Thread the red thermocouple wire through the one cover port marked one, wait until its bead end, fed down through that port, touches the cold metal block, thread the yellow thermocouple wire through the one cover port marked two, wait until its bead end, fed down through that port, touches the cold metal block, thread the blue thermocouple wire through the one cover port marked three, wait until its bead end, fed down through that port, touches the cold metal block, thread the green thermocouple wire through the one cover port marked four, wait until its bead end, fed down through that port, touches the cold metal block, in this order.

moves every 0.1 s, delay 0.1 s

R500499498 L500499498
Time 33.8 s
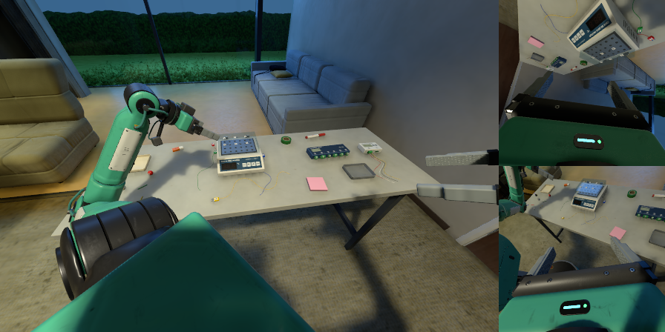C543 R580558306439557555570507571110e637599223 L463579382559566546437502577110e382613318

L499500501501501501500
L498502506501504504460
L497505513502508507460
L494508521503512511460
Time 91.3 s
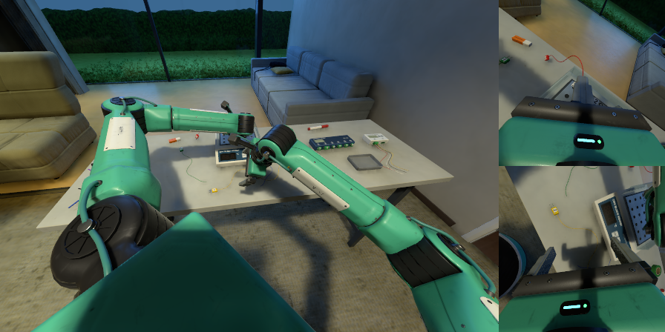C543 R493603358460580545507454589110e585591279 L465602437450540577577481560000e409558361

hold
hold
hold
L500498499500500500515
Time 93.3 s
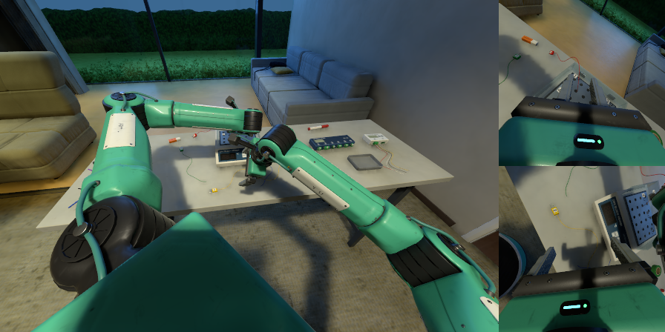C543 R493603358460580545507454589110e585591279 L473594426450543576576478562034e412555363

L532494483494493484500
L541494479492491480500
L546496477491490478500
L549498476490489478500e532493510
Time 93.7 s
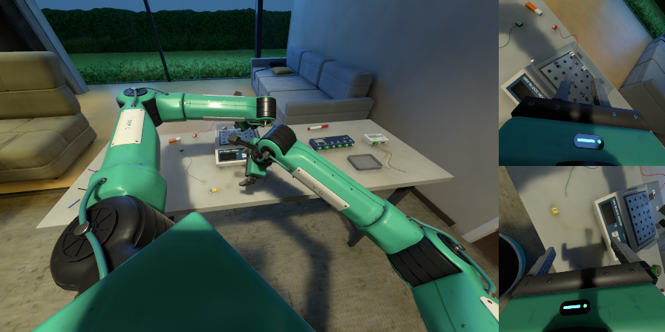C543 R493603358460580545507454589110e585591279 L488592419456561566562468571040e420553366

L549499476490487478500
L549498476489486479500
L549500475488486480500
L549501475488485480500e532493505
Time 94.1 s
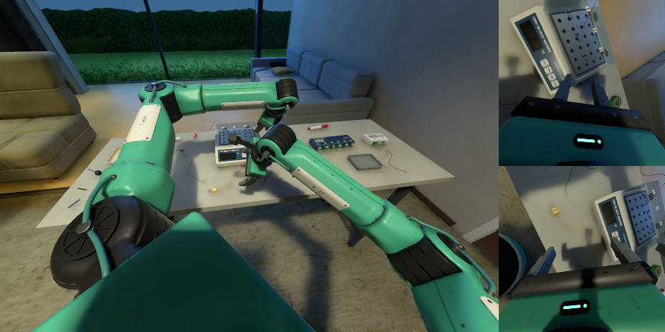C543 R493603358460580545507454589110e584590279 L512592409470584544531465588040e437551371

L547505476487484481500e531495504
L543511478487483483500e525503503
L538521481486483484500
L530531485486483485500
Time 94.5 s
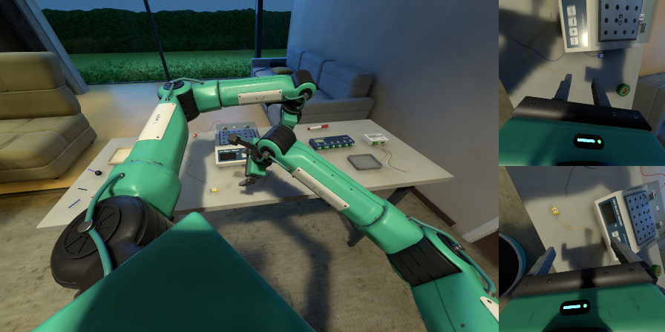C543 R493603358460580545507454589110e584590280 L531598400485597521499479598040e448552373

L520540489486484487500
L511544493488488490500
L505543496492491493500
L502536498495494496500
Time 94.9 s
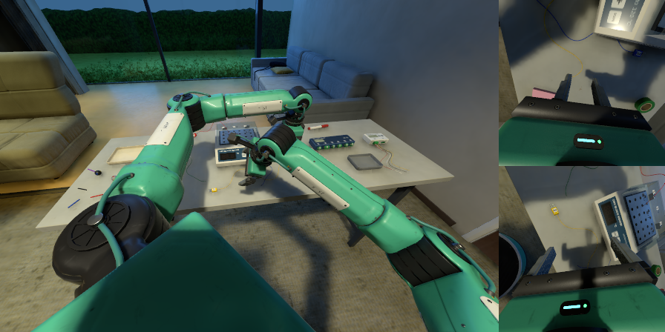C543 R493603358460580545507454589110e584590279 L537616397498600502478498598040e449562373

L500528499
L500518499500500499500
L500510498
hold
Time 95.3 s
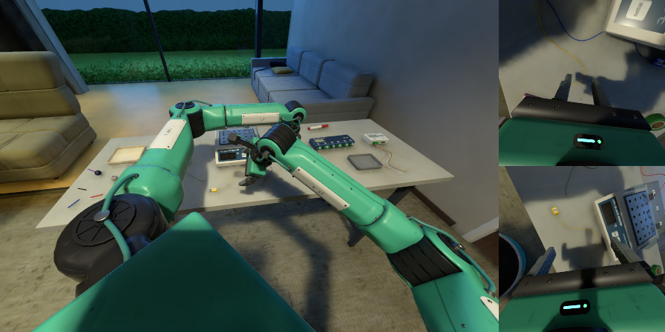C543 R493603358460580545507454589110e584590279 L538625397500600500476500597040e448566373

L499500499
hold
hold
L500499499500500500475
L500500499500498500500
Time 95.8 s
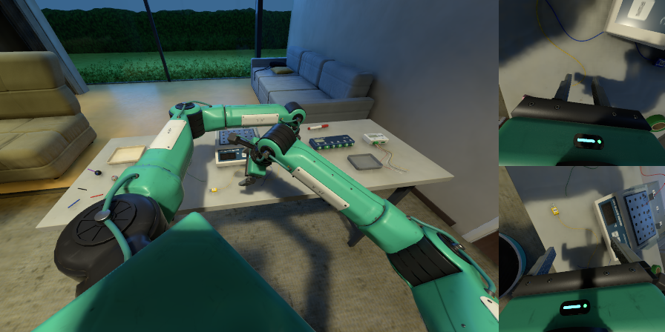C543 R493603358460580545507454589110e584590279 L537625397500600500476500597040e448566373

L499502499500497500500
L499503500500496500500
L499503501500495500500
L499503500500495500500
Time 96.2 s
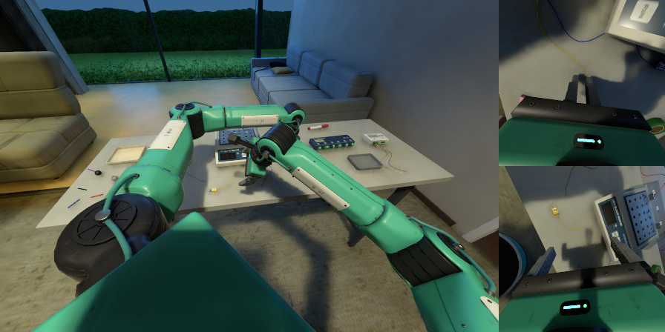C543 R493603358460580545507454589110e584590279 L537627397500600500472500596015e448567373

L499504500500496500500
L499504500501497500500
L499503500501497500500
L499503499
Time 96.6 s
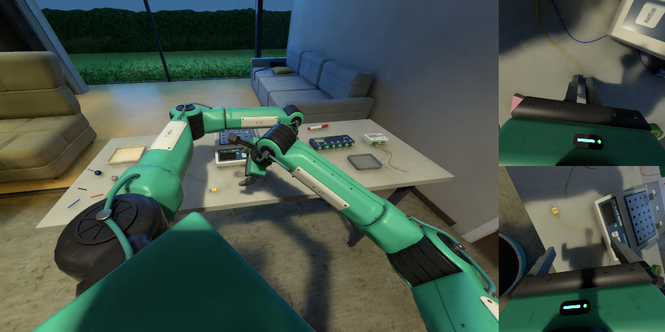C543 R493603358460580545507454589110e584590279 L537629398500600500466500594015e448568373

L500504499
L500505499
L500504499
L500504499
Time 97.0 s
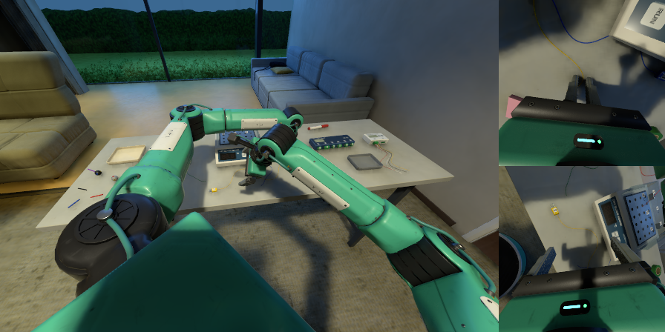C543 R493603358460580545507454589110e584590279 L537631398500600500465500594015e448569373

L500499499
hold
hold
hold
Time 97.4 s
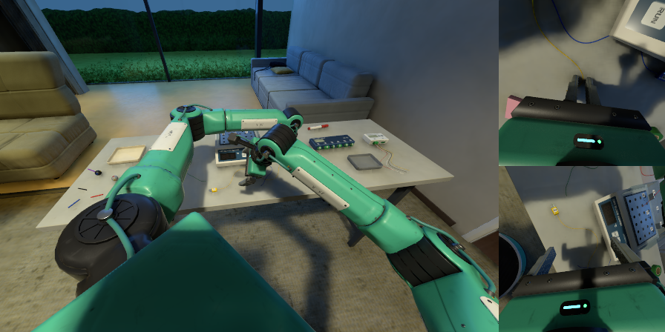C543 R493603358460580545507454589110e584590279 L537631398500600500465500594015e448569373

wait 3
L500500498500500500485
hold
L500500498
hold
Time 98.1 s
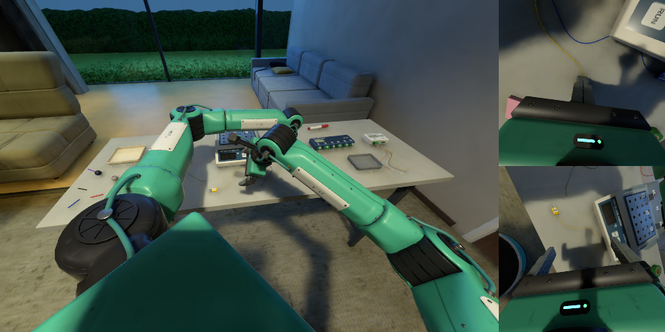C543 R493603358460580545507454589110e584590280 L537631398500600500465500594000e448569373

L500499499
L500495499
L500489499
L500482499
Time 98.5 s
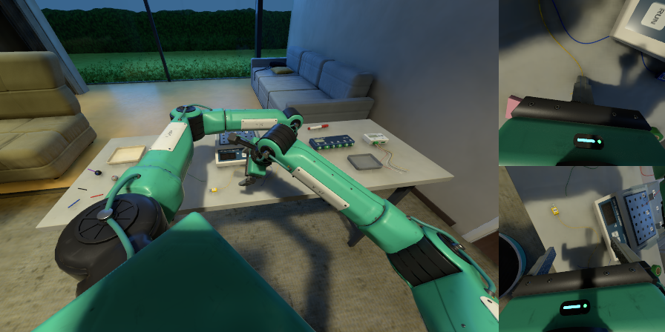C543 R493603358460580545507454589110e584590279 L537631398500600500465500594000e448569373

L500478499
L500480499
L500485499
hold
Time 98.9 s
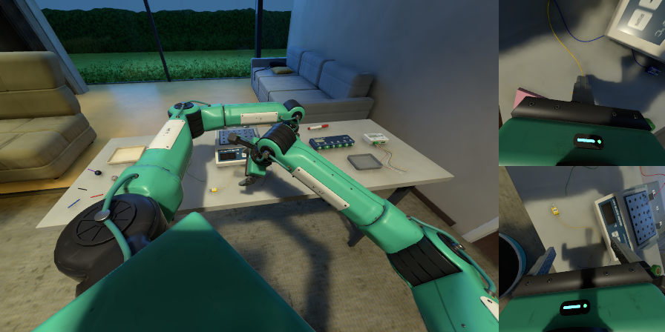C543 R493603358460580545507454589110e584590279 L536623398500600500465500594000e447566373

L500497498
hold
hold
hold
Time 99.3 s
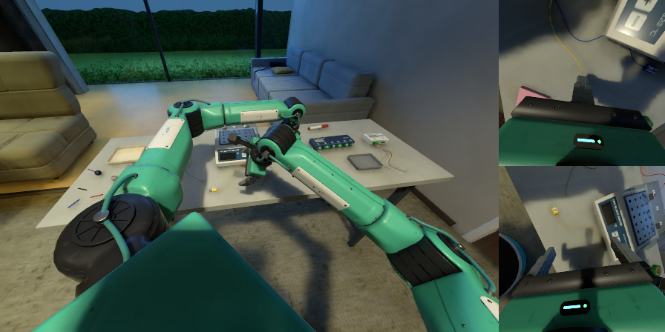C543 R493603358460580545507454589110e584590279 L536621398500600500465500594000e447565373

hold
L499494500
L497487501
L495477503502500503500
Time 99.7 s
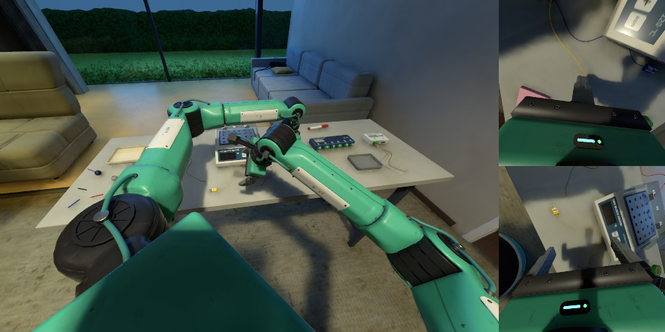C543 R493603358460580545507454589110e584590279 L536621398500600500465500594000e447565373

L493468504503500507500
L491461505505500511500
L488457507507501514500
L483457511508501517500e516467498
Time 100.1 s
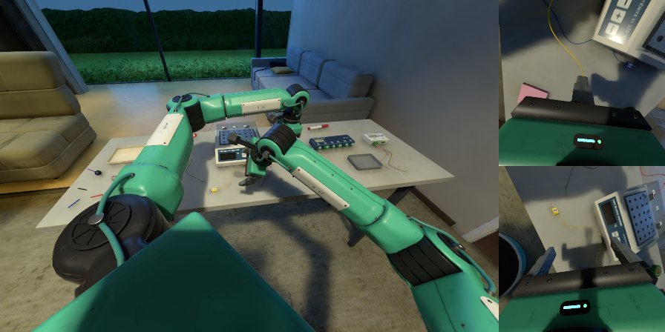C543 R493603358460580545507454589110e584590279 L533608400491600504465493593000e449559373

L478460514509500519500e516459496
L471466519509500520500e511455493
L465474523509501521500e508457491
L460483526510501521500e506463491
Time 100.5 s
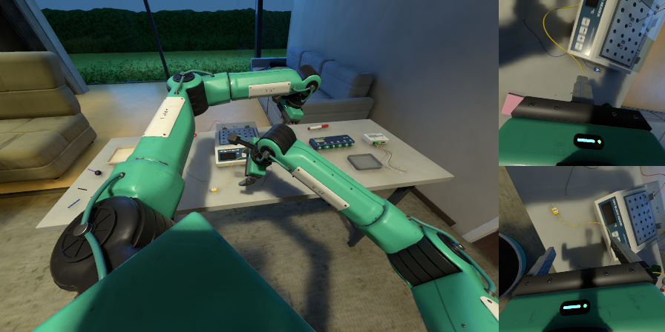C543 R493603358460580545507454589110e584590280 L521591408461591517472471591000e455538371

L458491527510500521500e504476493
L459496527509500520500e503488496
L460498527509501519500
L462499525508501518500
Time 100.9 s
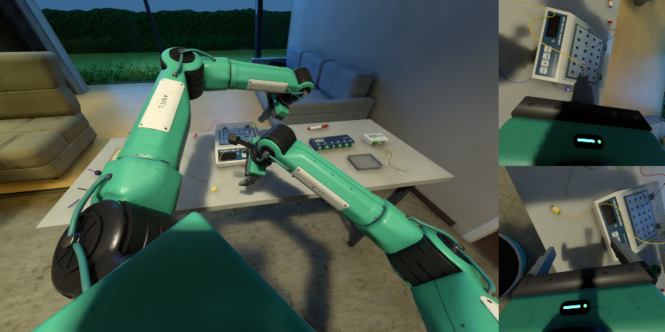C543 R493603358460580545507454589110e584590280 L504587420436572528484452586000e455531368

L463500524508500518500
L465501523507500516500
L468502521506501513500e495510503
L472504517504501509500e493511503
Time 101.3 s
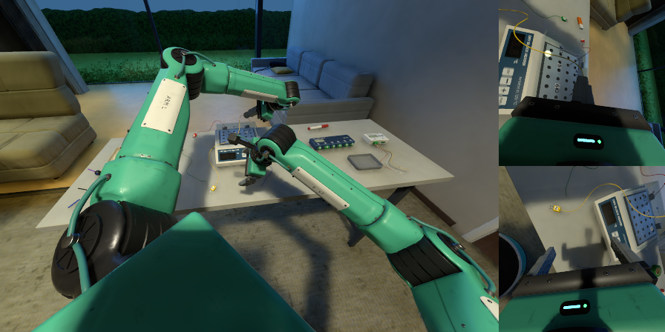C543 R493603358460580545507454589110e584590279 L487588431421551534497441581000e452533369

L477507514503500505500
L482508511
L487507508
L491505505
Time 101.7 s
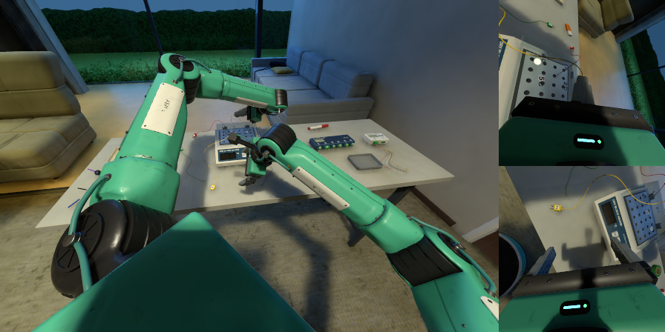C543 R493603358460580545507454589110e584590279 L479590436418544536501439579000e450535369

L494504503
hold
hold
hold
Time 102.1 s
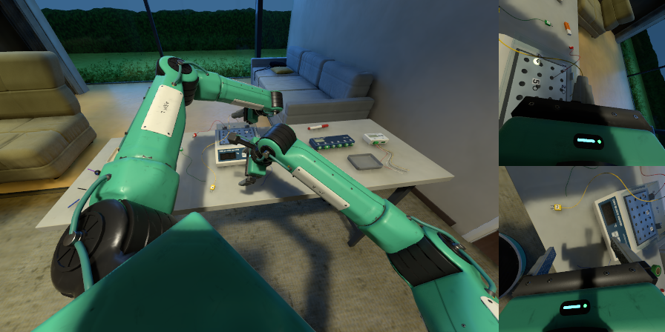C543 R493603358460580545507454589110e584590279 L476593438418544536501439579000e448536370

hold
hold
hold
L500499499499503503500
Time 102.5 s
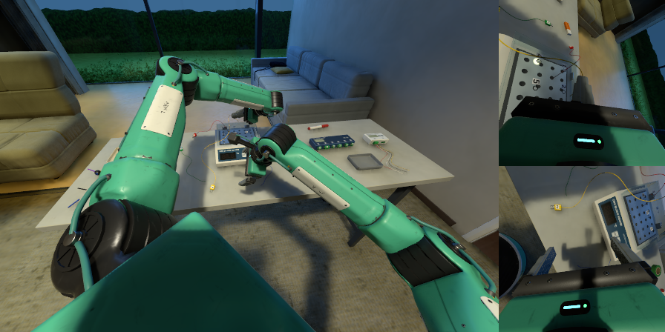C543 R493603358460580545507454589110e584590279 L476593438418544536502439579000e448536370

L500499500497506506500
L500499501496508509500
L500499502496509510500
L500500502495509510500
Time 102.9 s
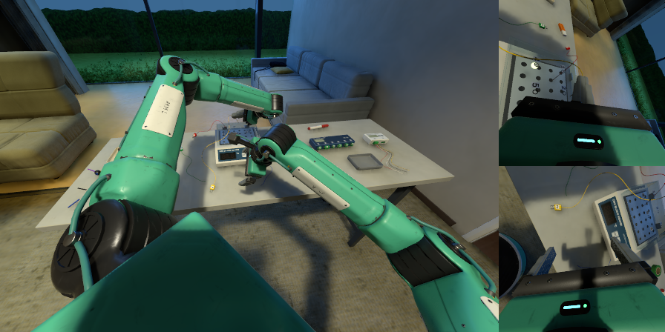C543 R493603358460580545507454589110e584590279 L476593439417538542515443581000e449536370

L500500502495509510500e502503501
L500500502496509510500e498508502
L499501502496508509500
L499503501498505506500
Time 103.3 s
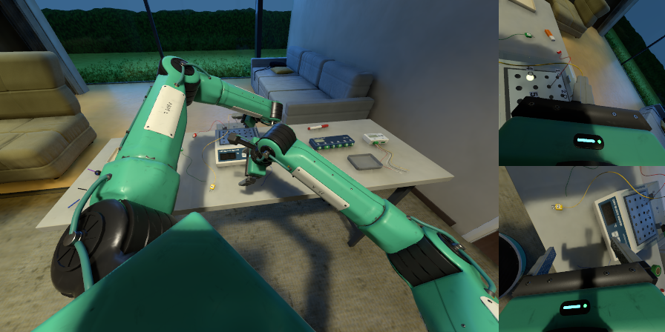C543 R493603358460580545507454589110e584590279 L476594440418530550532452582000e449537370

L499503499
L500502498500501501500
hold
hold
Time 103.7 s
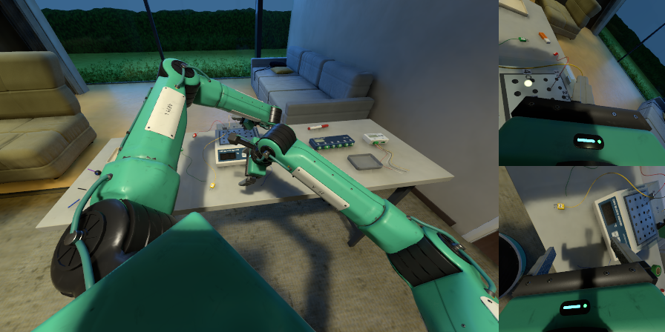C543 R493603358460580545507454589110e584590279 L476595441419527553538456581000e449538370

hold
hold
hold
hold
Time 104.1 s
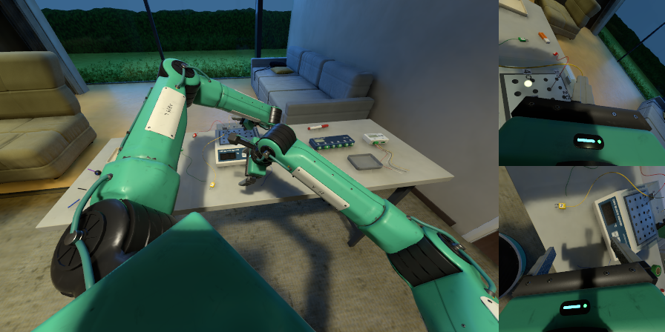C543 R493603358460580545507454589110e584590279 L476595441419526553539456581000e449538370

hold
hold
hold
hold
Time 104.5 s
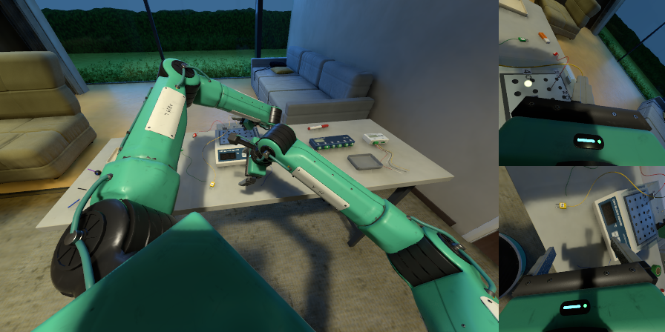C543 R493603358460580545507454589110e584590279 L476595441419527553539456581000e449538370

hold
hold
L498499498
L496500498
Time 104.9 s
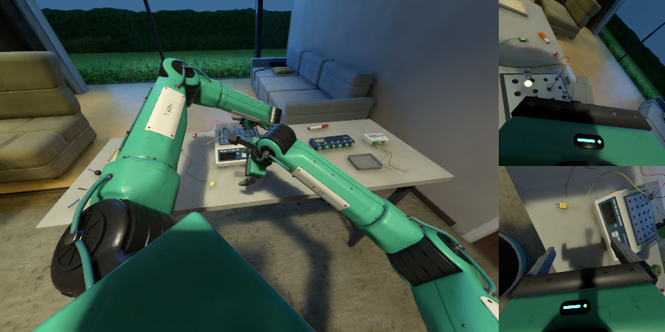C543 R493603358460580545507454589110e584590279 L476595441419527553539456581000e449538370

L496500498
L497500498
L498499499
L499499499
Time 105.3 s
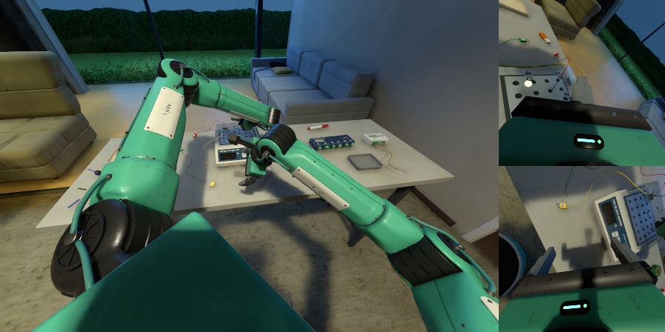C543 R493603358460580545507454589110e584590279 L474596441419527553539456581000e448538370

hold
hold
hold
hold
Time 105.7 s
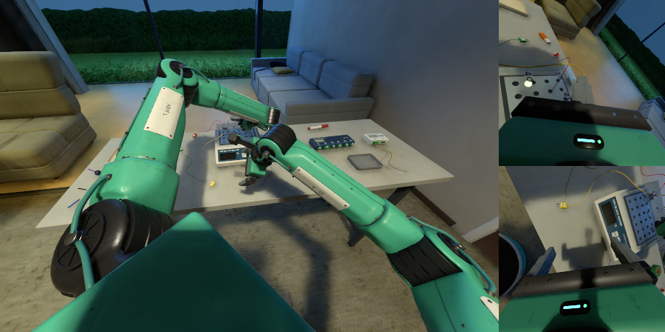C543 R493603358460580545507454589110e584590279 L474596441419527553539456581000e447538370

hold
hold
hold
hold
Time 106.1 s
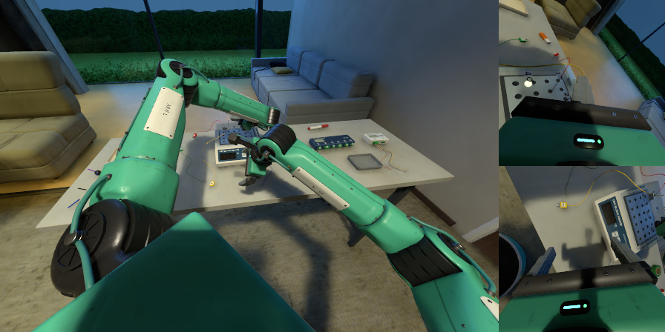C543 R493603358460580545507454589110e584590279 L474596441419527553539456581000e447538370

hold
hold
hold
hold
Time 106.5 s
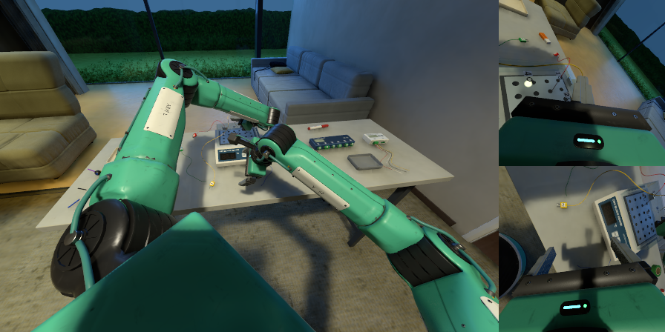C543 R493603358460580545507454589110e584590279 L474596441419527553539456581000e447538370

hold
hold
hold
hold
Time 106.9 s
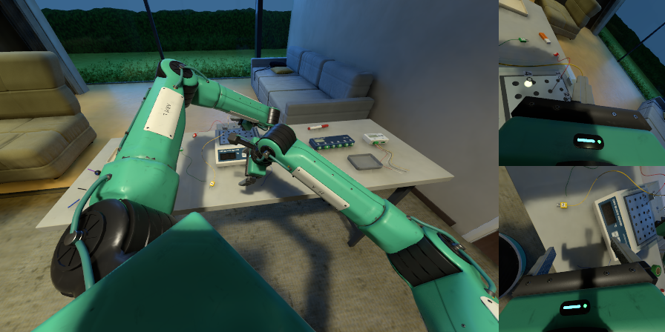C543 R493603358460580545507454589110e584590279 L474596441419527553539456581000e447538370

hold
hold
hold
hold
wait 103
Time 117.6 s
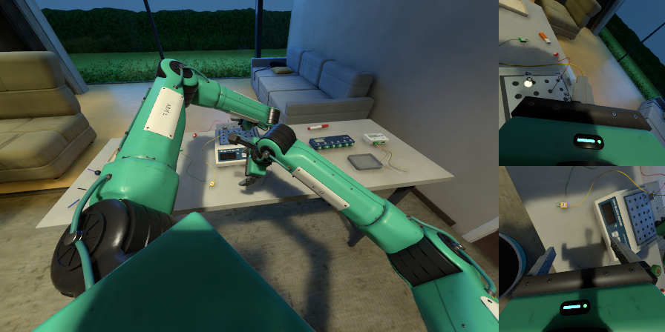C543 R493603358460580545507454589110e584590279 L474596441419527553539456581000e447538370

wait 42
L500499498
L500500497
L501501497
L502502496
L502502496499500500500
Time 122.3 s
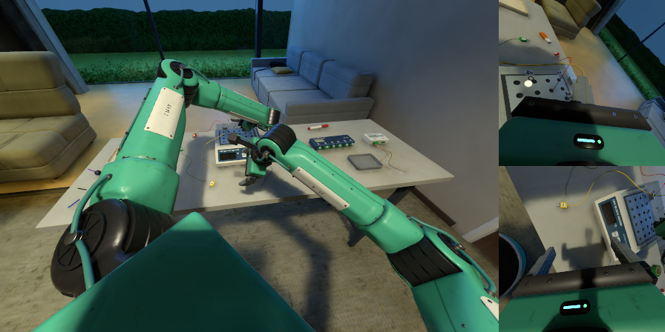C543 R493603358460580545507454589110e584590279 L474597440419527553539456581000e448538370

L502501496498500501500
L503500497497500503500
L504501497495500505500
L504502498493500507500
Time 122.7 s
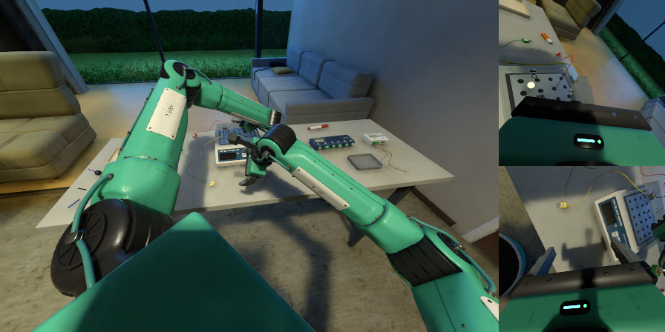C543 R493603358460580545507454589110e584590279 L475598439419526552540460583000e449539370

L504502498492500507500
L505502497492500507500
L505502497492500508500
L504503497492500508500
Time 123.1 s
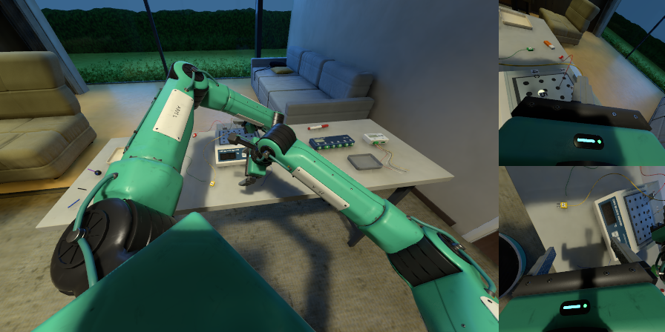C543 R493603358460580545507454589110e584590279 L477600439416523549543475587000e454539371

L504503497491500508500
L503503497491500508500
L503503497492500508500
L503503497493500507500
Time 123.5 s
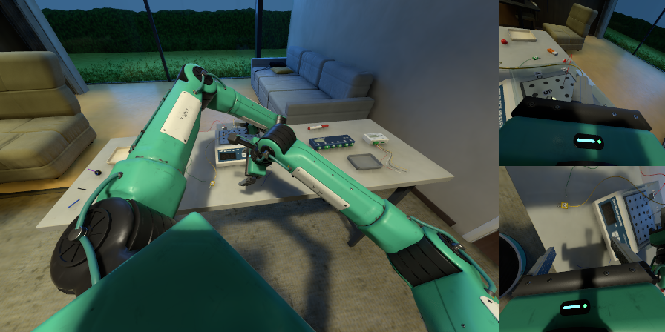C543 R493603358460580545507454589110e584590279 L479602438413519546545492589000e459541371

L502502497494500505500
L501500498
L500498498500500501500
hold
